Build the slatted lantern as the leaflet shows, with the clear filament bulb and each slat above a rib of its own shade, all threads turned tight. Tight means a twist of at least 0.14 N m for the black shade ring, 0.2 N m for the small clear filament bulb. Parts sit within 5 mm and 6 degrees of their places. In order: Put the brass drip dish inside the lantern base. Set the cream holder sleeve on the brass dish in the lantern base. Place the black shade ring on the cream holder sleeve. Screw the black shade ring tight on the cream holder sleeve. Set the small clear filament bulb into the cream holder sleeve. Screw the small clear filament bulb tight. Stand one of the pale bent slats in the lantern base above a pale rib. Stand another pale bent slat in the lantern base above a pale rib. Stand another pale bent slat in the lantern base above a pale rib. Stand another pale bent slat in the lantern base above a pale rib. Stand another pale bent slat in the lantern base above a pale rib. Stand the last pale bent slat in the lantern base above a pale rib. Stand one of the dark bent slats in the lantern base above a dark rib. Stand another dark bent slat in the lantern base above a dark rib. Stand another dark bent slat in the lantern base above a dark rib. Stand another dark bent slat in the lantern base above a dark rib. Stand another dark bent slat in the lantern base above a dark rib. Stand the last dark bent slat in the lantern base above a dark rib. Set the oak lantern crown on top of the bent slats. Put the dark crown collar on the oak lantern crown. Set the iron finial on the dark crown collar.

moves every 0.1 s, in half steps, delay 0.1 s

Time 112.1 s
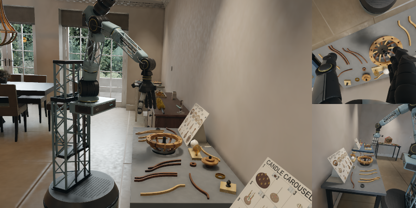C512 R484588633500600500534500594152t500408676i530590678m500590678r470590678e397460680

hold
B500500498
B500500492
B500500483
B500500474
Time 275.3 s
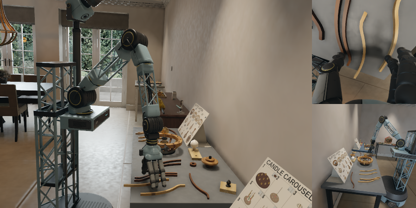C512 R498658544500600500546501411135t500422681i530608670m500581681r470610668e467488590

Rt500492497i500512491r500507495
Rt500497499m500500499
R496492498t500502499m500495500
R492482498500502500500t500507500m500492500
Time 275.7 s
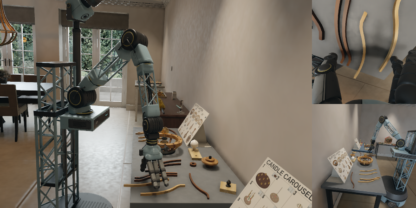C512 R498658544500600500546501411152t500408676i530623658m500590678r470624657e467488590

R486472496500506500500t500510500m500490500
R480470497500510500500t500510499m500490499
R476474495500512500500t500509499m500490499
R472476493500512500500t500507500m500490500
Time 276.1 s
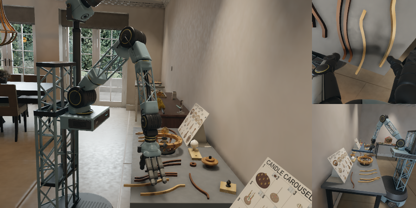C512 R496654543500600500543500410140t500417677i530624658m500580678r470623659e464485591

R470478493500512500500t500506500m500490500
R468482493500514500500t500506500m500489501
R466486493500514500500t500507499m500489500
R464492491500514502500t500508499m500488500
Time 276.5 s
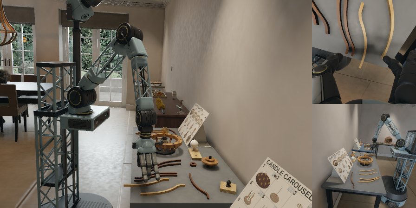C512 R490649541500600500533500406116t500426676i530624658m500566678r470623659e459481592

R464496491502514502500t500508500m500489500
R466500493500514500500t500508500m500489500
R464504491500514500500t500509500m500489500
R464510493500514500500t500509500m500488500
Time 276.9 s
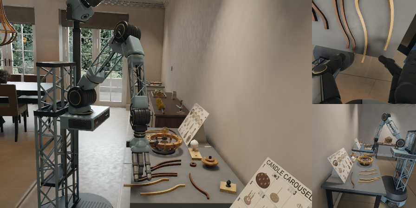C512 R482648540500600501523501403094t500435676i530624658m500552678r470623659e456479591

R466516493500514500500t500510500m500488500
R468518493500514500500t500510500m500488500
R470522495500512500500t500509500m500488500
R472524495500512500500t500509500m500488500
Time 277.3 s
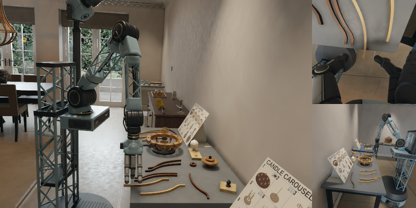C512 R475651538500600501513501401070t500445676i530624658m500538678r470623659e455479587

R476526493500510502500t500510500m500488500
R480526495500510500500t500512500m500495500
R488522498500506500500t500512500m500495500
R492514498500504500500t500512500m500496500
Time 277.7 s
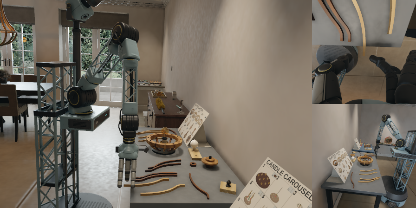C512 R470656537500600501505501400046t500456676i530624658m500525678r470623659e455482582

R496508500t500512500
Rt500512500
R500502500t500502499i500501499m500496499
Rt500507497i500498501m500487495r500499501
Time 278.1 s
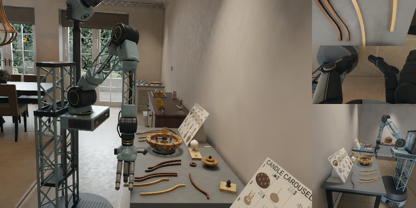C512 R469659537500600501504501400029t500470676i530624658m500522678r470623659e455483580

Rt500503500i500501499m500501500r500502498
Rm500504501
Rt500502501
R500510500t500502499i500503497m500496499r500501499
